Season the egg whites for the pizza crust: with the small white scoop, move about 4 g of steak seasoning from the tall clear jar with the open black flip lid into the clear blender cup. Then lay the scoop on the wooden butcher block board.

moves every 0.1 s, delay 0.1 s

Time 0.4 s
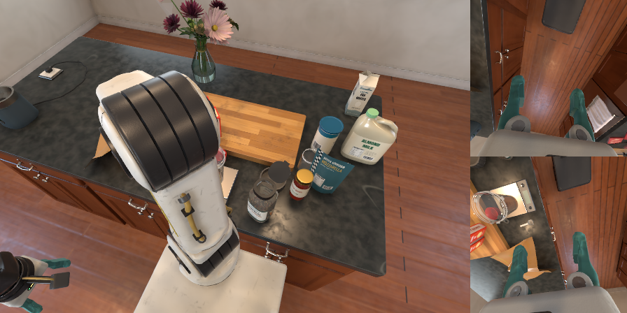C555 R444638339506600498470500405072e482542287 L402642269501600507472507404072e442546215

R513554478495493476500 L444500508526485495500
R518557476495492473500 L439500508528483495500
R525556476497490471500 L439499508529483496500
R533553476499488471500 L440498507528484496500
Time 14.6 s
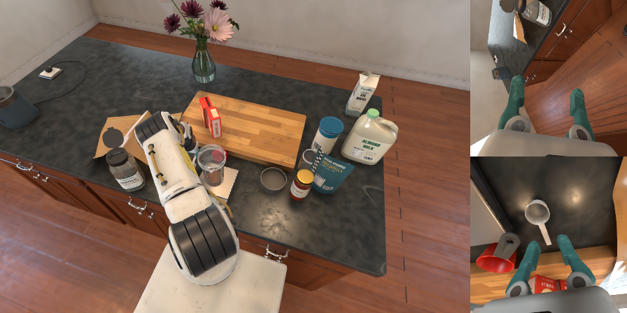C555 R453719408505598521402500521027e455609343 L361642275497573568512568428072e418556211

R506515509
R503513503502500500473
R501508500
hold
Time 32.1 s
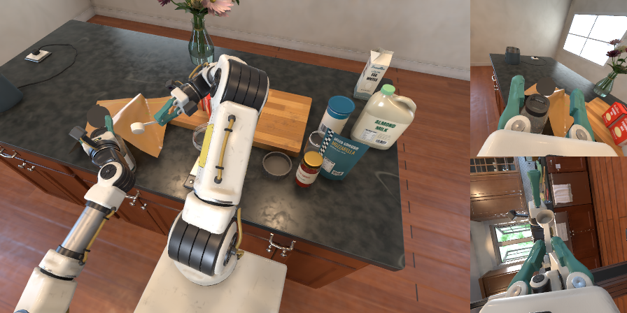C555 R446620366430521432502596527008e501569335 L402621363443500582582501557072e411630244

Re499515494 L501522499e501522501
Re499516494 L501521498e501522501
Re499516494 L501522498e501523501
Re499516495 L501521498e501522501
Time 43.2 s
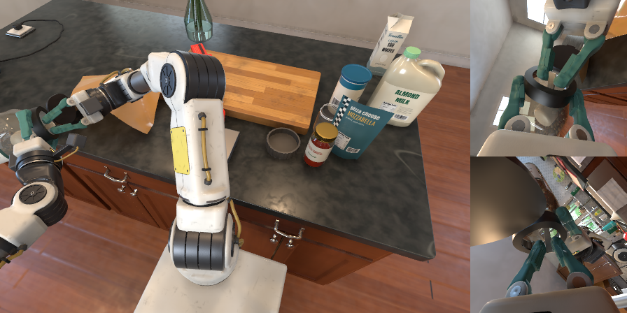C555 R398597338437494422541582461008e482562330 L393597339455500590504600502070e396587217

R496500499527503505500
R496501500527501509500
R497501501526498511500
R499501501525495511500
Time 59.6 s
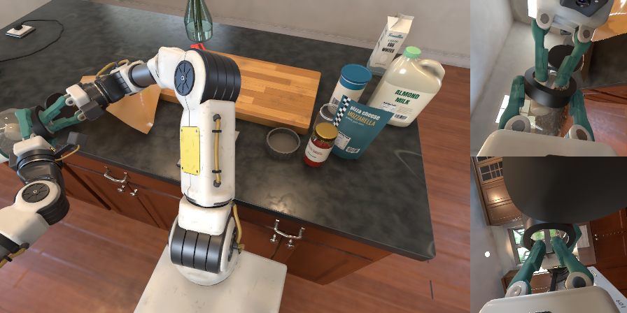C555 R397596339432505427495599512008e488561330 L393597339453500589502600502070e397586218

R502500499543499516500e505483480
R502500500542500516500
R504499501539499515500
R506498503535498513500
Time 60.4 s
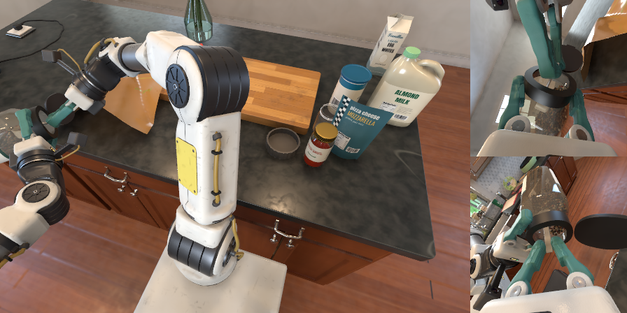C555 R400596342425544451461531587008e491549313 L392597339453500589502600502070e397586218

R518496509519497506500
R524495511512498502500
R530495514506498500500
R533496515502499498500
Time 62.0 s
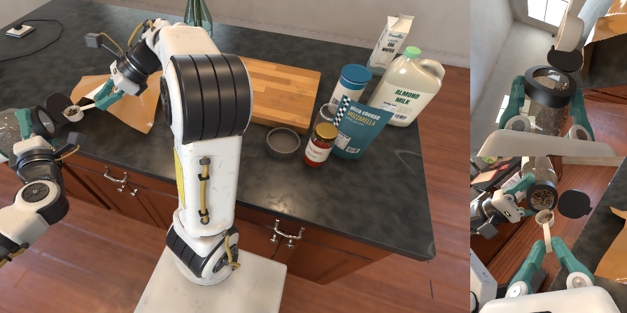C555 R422594353423553464458500591008e491544300 L392597339453500589502600502070e397586218

R555504512500518501500e489496480 L502500498503500494500
R557504513500519501500 L502501499506500488500
R557503513499519501500 L502502500509500482500
R558504513500520500500 L502502501512500478500e493528504
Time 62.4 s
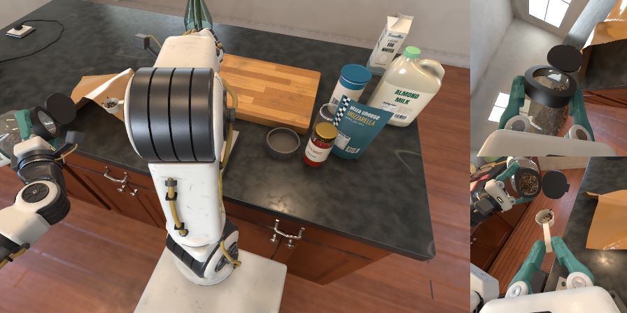C555 R444596359416552486483500599008e486543292 L393597339453501588512599506070e396588218

R558504513500520500500 L502503504513500476500
R558504513500520501500 L501503508514499475500
R558504513500519501500 L501502514514498475500
R558505513499519501500 L501502520515497475500
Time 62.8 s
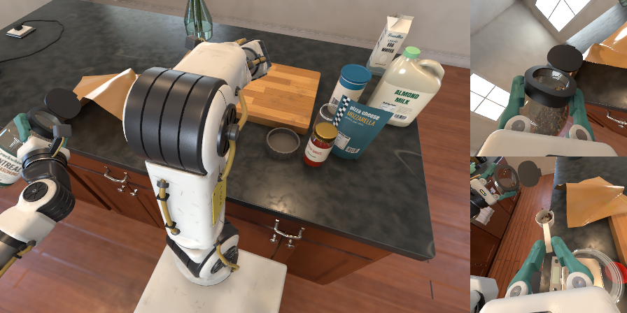C555 R467598365415551509511500599008e488542291 L393599342453501589545586523070e394600221

R551504511492519502500 L501502524515496475500
R541503508482518505500e512503512 L501503526515496474500
R522501502469516509500 L501505526514497476500
R506500497458513513500 L501508526513497479500
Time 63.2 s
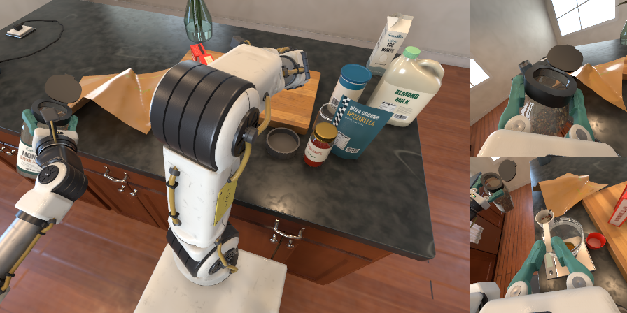C555 R487600370417550526536512592008e493543294 L392601352450502587572556541070e397610232

R499499494451513515500 L501510525511496483500
R498498494450512516500 L502512524510496485500
R498497494452513518500 L502515526510496486500
R498496495455515519500 L502518528510496486500
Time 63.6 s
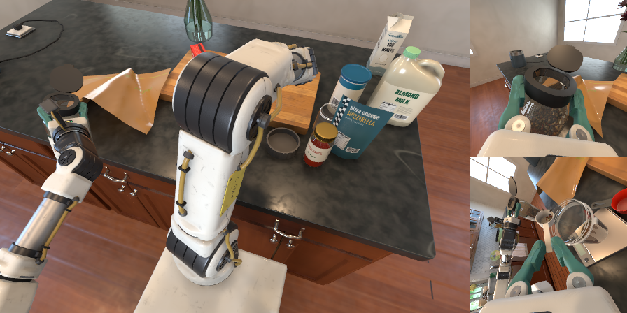C555 R488600369412545511543570557008e497545300 L392605363446502584581527551070e406617243

R498496496457517521500 L501520528509497487500
R497496497459518521500e508503504 L501520525507497489500
R498496497460519522500e506501499 L499519518504498494500
R498496497461519522500 L498517510
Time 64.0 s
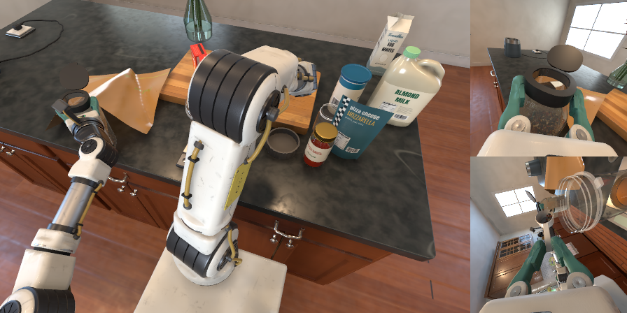C555 R487599368404525510524597496008e500547304 L392614375443502582582504557070e419619253

R499497498462518522500 L497513504500500500500
R500497499464517523500 L498508501
R501497501466516523500 L500502499
R502498502466516524500
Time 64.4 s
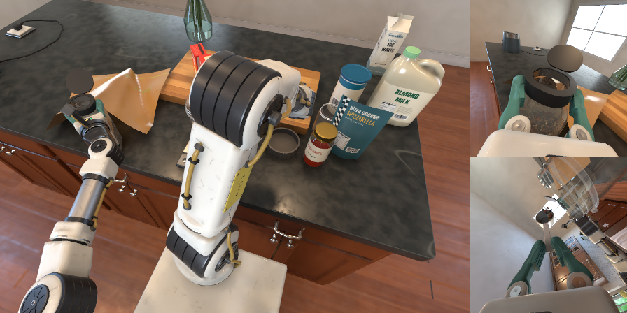C555 R486598368404504527488583445008e500547302 L391620379442502581581502558070e425619258

R502499503467515524500
R501499503469515523500
R501498501475512518500
R501499500481509513500
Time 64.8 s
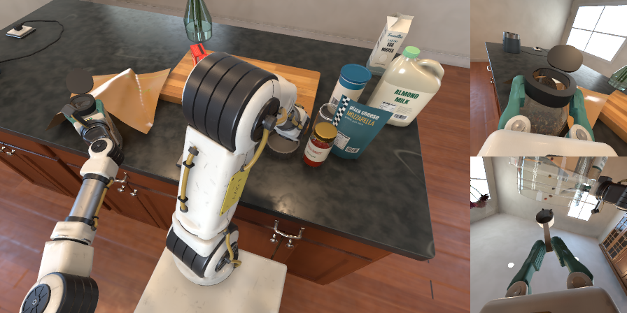C555 R487598369413491549452540422008e498545300 L390620379442502581581502558070e425619258

R501499500489505508500
R500499500
hold
hold
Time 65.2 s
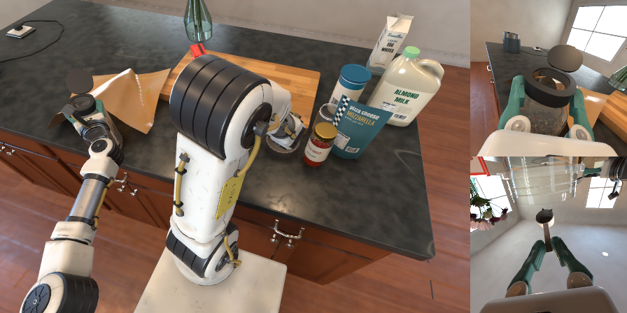C555 R487597370419490558441518421008e496544297 L391620379442502581581502558070e425619258

hold
hold
R499499499
R499499500
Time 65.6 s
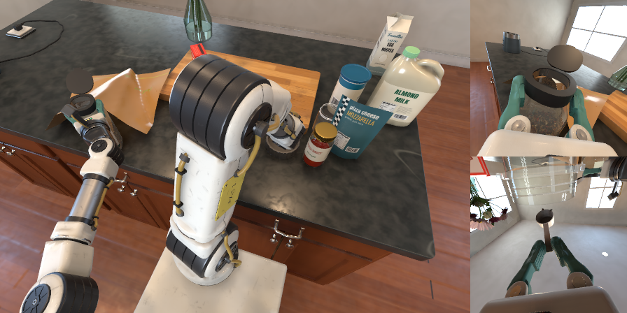C555 R487597370419490558441519421008e496544297 L391620379442502581581502558070e425619258

hold
hold
hold
R500499498506496496500 L501502499500500499510
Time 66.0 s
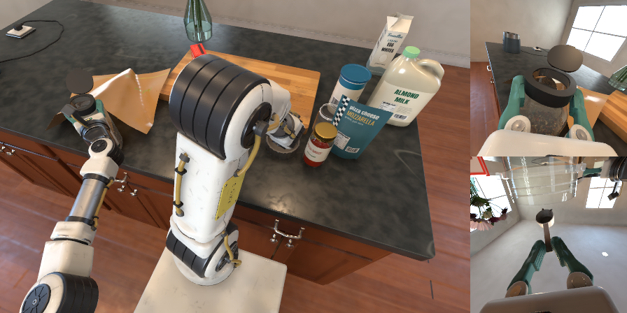C555 R487597370419490558441519421008e496544297 L391620379442502581581502558070e425619258

R500498498514492492500
R501497498523486487500
R501497499531482482500e516509518
R501497498537481478500
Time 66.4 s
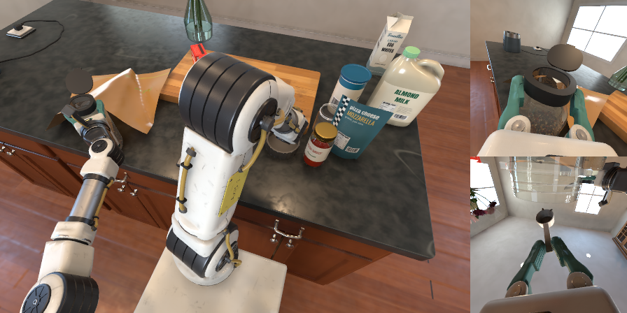C555 R487597370413489547452538421008e498546301 L391621379442502581581501558072e425620258

R501497497541482476500
R501498498542483475500
R502499501542484474500 L501500499
R508504512542487472500 L504500495
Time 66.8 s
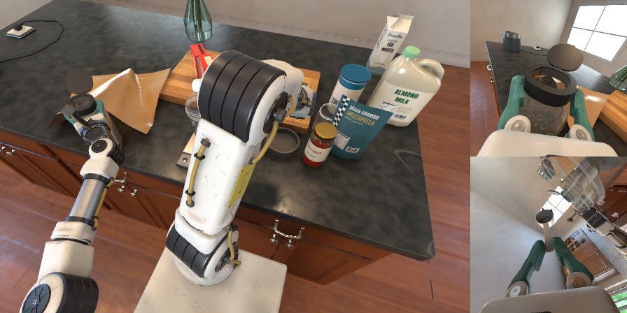C555 R487596369403499523486581443008e501548306 L391621379442502581581501558072e425620258

R514510524542491471500 L509500489
R521515536542495470500 L513499482
R524518543542498470500e508506510 L517498476
R527521548543500469500 L520496470
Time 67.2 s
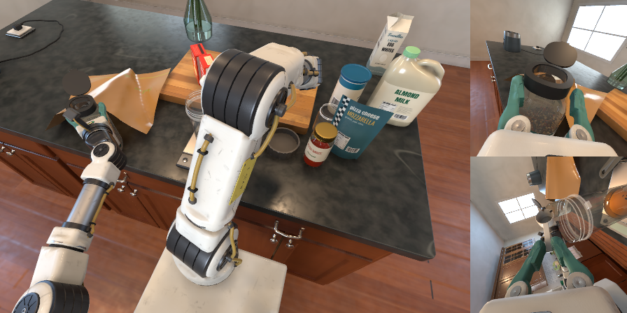C555 R492600378406532515533594505008e502550309 L394621375442502581581501558072e420622254

R528523549543501470500 L522494466e480516478
R529529550540503470500 L524491459
R528534551536505472500 L522489451
R526540548530507476500 L507488445500498500500
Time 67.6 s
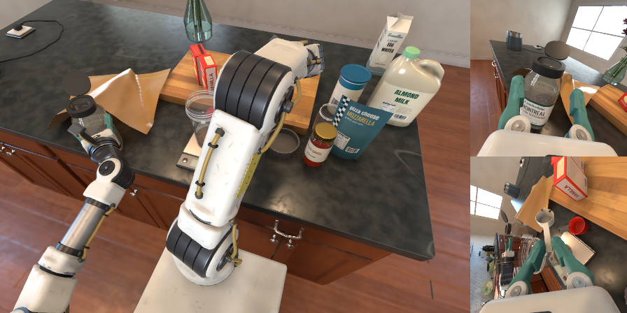C555 R503610398424552539565556552008e506553314 L402620361442502582582501558072e410629244

R524544545524508480500 L488489442500496500500
R523547541518510484500 L470490443500496500500
R521548538515511487500 L460491445500495500500e479510452
R515546527511509491500e517529518 L456492447500495501500e484509452
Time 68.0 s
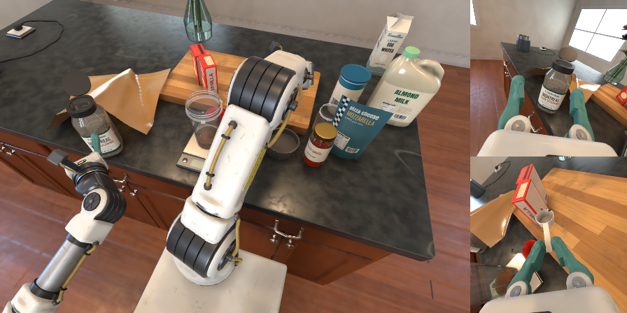C555 R513627417443553563579515559008e510562323 L400616339440502580580500560072e400634228

R510543516507507495500 L456492448500495501500e488507452
R507538507 L455491447500495500500e491504450
R503532501501502499500 L455491447500495500500e495504450
R501523498 L456492447500495500500
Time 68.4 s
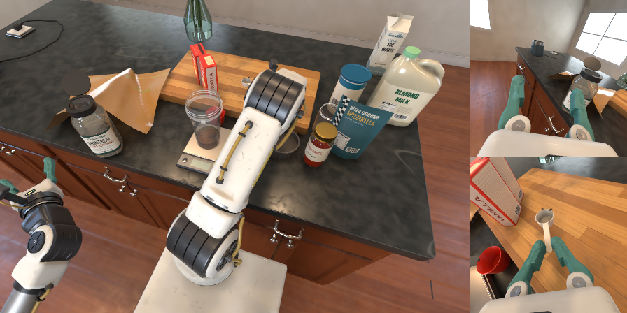C555 R517645426453550573584501554008e516572330 L382612318435502576576500565072e395637207

R500515498 L455492447499495500500
R500507498 L458492449499496500500
L460492452500496501500
L470494462500497501500
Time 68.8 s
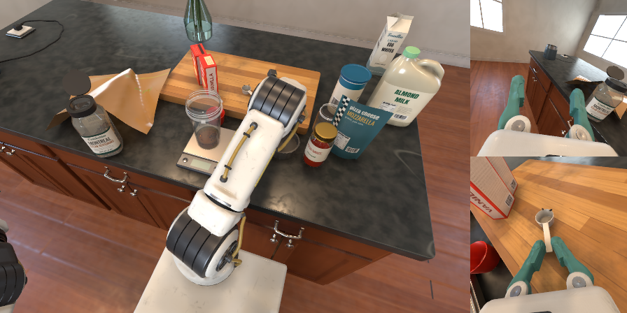C555 R517652426454550573585500553008e518576332 L365609298430503572572501570072e395637188

L479496474500497500500
L489498486
hold
hold
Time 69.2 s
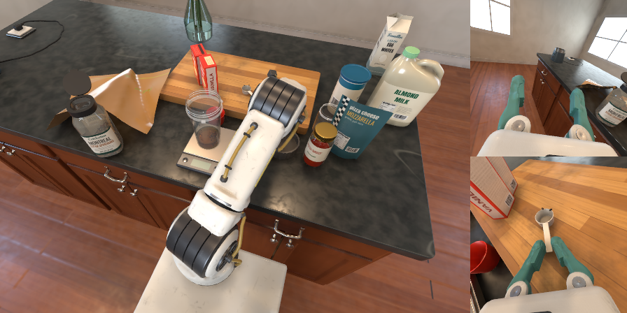C555 R517652426454550573585500553008e518576332 L356608287428502569569501572072e397636178

hold
hold
hold
L499500499
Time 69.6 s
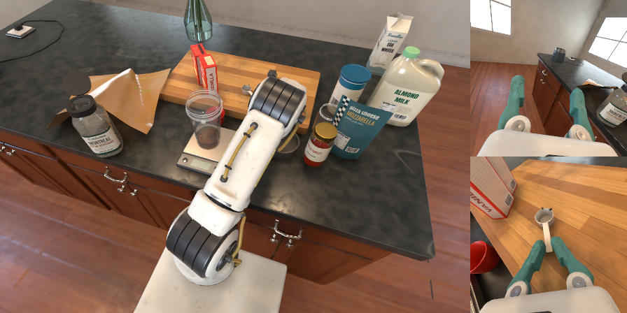C555 R517652426454550573585500553008e518576332 L355608286428502569569501573072e397636178

hold
hold
hold
R500499499500500500520
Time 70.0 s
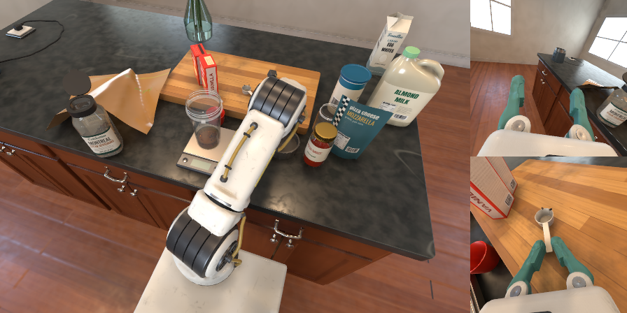C555 R517652426454551573585500553008e518576332 L355608286427502569569501573072e397636178

hold
hold
hold
hold
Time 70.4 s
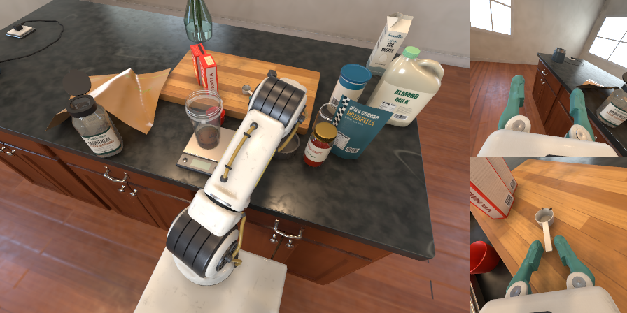C555 R517652426454551573585501553018e518576332 L355608286427502569569501573072e397636178

hold
hold
hold
R502494497
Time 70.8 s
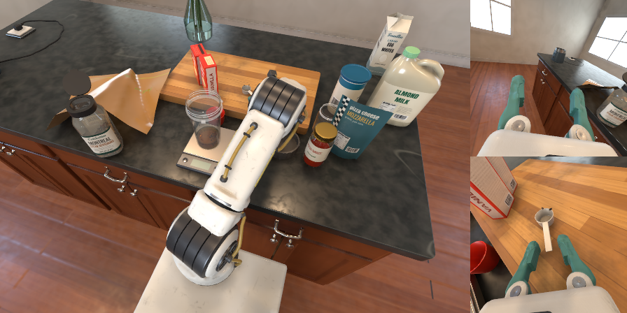C555 R517652426454551573585500553028e518576332 L355608286427502569569501573072e397636178

R504486494
R506476492
R506467491
R506458490
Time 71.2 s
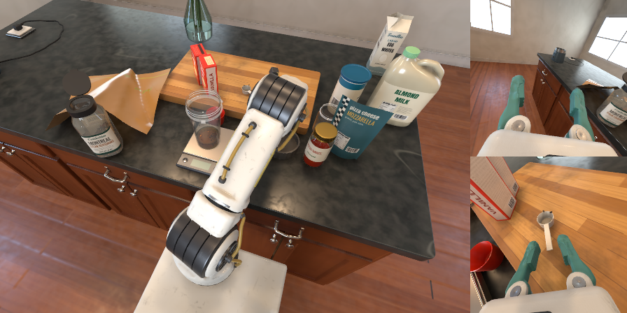C555 R519648424455551573585500552028e517573330 L355608286427502569569501573072e397636178

R505450490500500500500
R505452491
R504462493
R503476495
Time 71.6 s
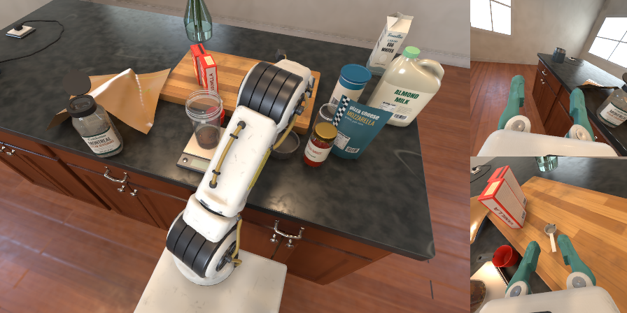C555 R521630421455551574585500552028e513563323 L355608286427502569569501573072e397636178

hold
hold
hold
L500499499
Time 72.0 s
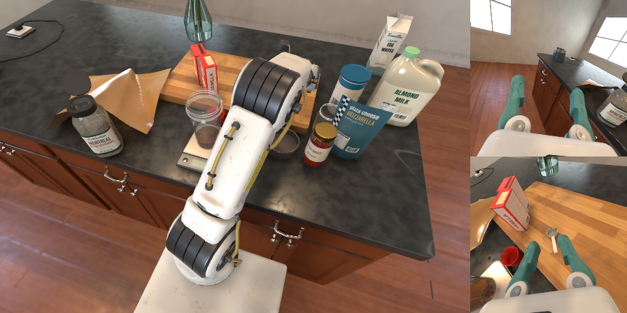C555 R522624420455551573585500552028e511561321 L355608287427502569569501573072e397636178

R500498498
R500496498e503498498 L500497499
R500492499e503494498 L500493499e500494500
R500487499e502488500 L501487498e500489500
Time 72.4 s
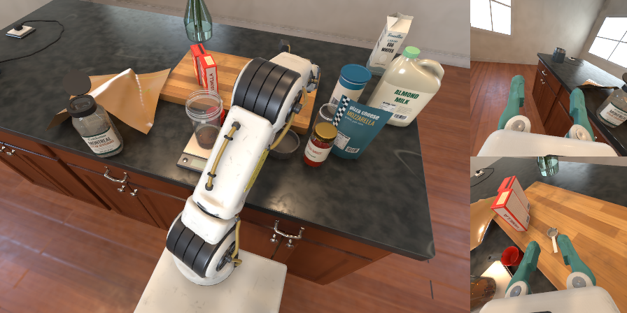C555 R522624420455551573585500552028e511560321 L355608287427502569569501573072e397636178

R500482499e500483501 L501482498e500484500
R500478499e500479500 L500478498e500479500
R500474499e500477500 L500475499e499476501
R500469499e499475499 L500470499e498472501
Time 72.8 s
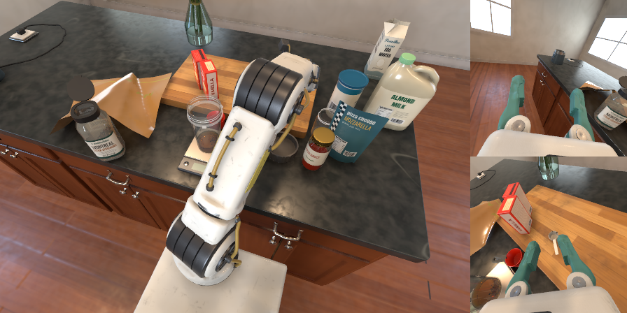C555 R522624420455551573585500552028e512560321 L355608286427502569569501573072e397636178

R500472498e499476499 L500473499e499474501
R500474498e499477500 L500474499e499476500
R500478499e500479501 L501478499e500478500
R500478499e500479501 L501478498e500479500
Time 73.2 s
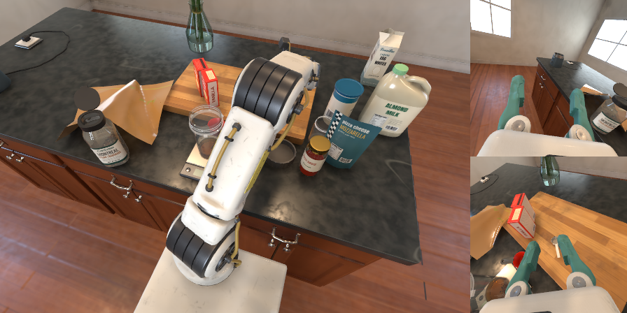C555 R522622420455551573585500552028e511560320 L355606287428502569569501573072e396635178

R501479499e501479501 L500479498e501480500
R501477498e501478500 L500477498e500478500
R500476499e500478500 L500476499e499477500
R500476499e500478500 L500477499e499477500
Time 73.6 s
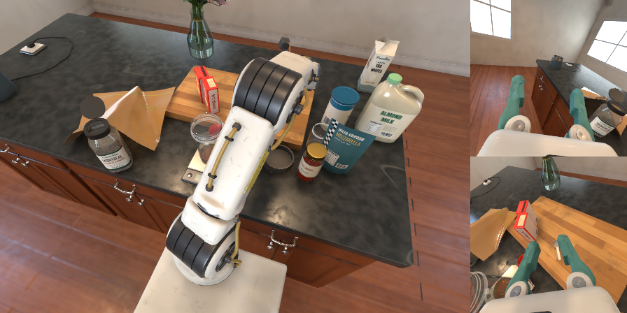C555 R522622420455551573585500552028e511559320 L355606287427502569569501573072e397634178

R500478499e500479501 L500479499e500479500
R500477498e500478500 L500478499e500478500
R500478498e500479500 L501478498e500479500
R501477499e500479500 L501477498e500479500
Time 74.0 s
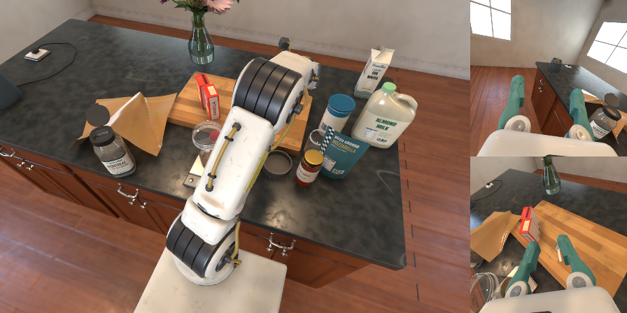C555 R522622420455551573585500552028e511560320 L355606287427502569569501573072e396635178

R501479499e501479501 L500479498e500480500
R500476499e500477500 L500477499e500477501
R500477498e500477500 L500477499e500477500
R500476498e500477500 L501476499e500477500
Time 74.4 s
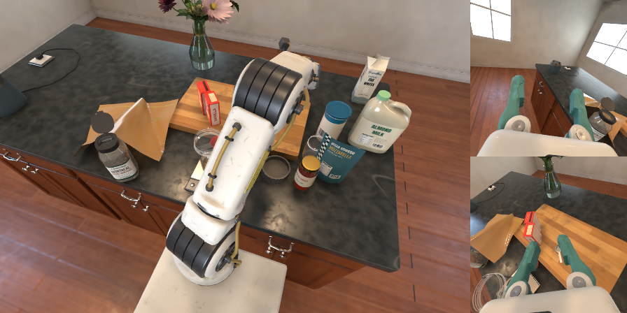C555 R522622420455551573585500552028e511560320 L355606287427502569569501573072e397635178

R500477498e500478500 L500477498e500478500
R500477499e500479500 L500478498e500479500
R500477499e500479500 L500478498e500479500
R500477499e500478500 L501477499e500478500
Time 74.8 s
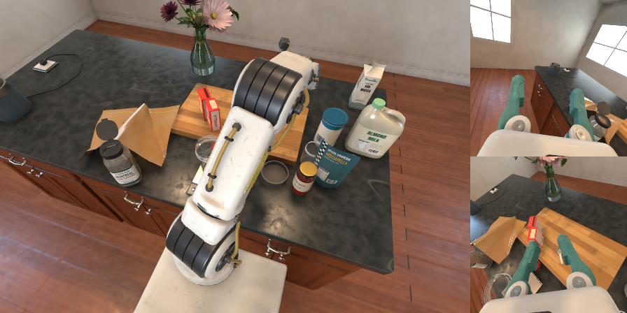C555 R522622420455551573585500552028e511560320 L355606287427502569569501573072e397635178

R501480498e501479501 L501480499e501479500
R501484498e502481502 L500484499e502483500
R500488499e502487502 L500489498e502488500
R500493499 L500494498
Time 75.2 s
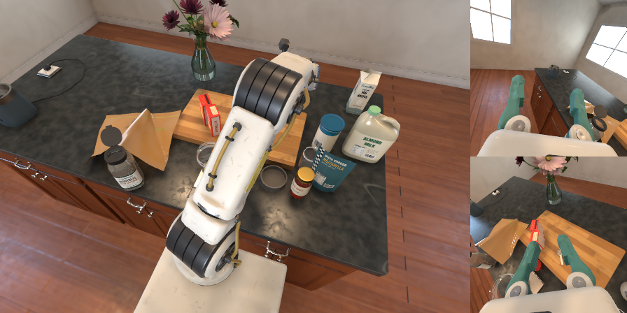C555 R522623420455551573585500552028e512560321 L355607287428502569569501572072e397636178

hold
hold
hold
R494504494496504494540
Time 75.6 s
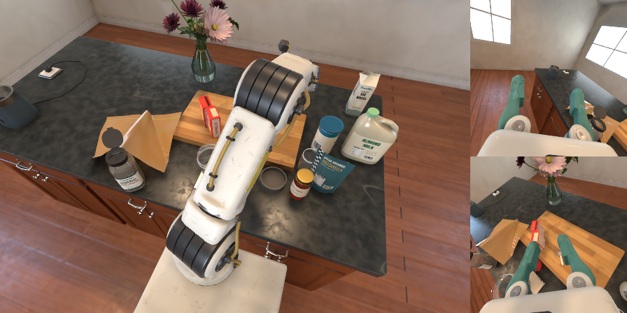C555 R522624420455551573585500552028e512560321 L355608287427502569569501573072e397636178

R486510488490508488540
R471513479485514482540
R459513471484517479540
R448511469488516482540
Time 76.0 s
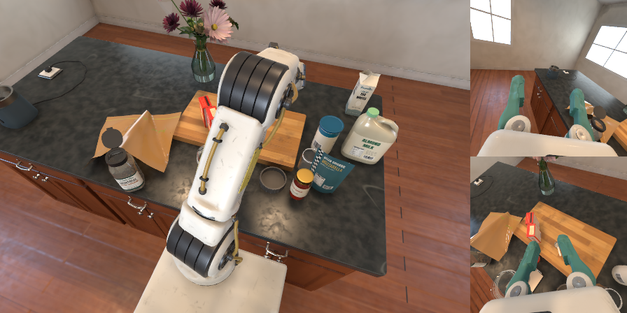C555 R518627417466561571589496546028e503555317 L355608286427502569569501573072e397636178

R442510471492512489532
R440513473495508494500
R441516475496504497500
R444518476497502498500
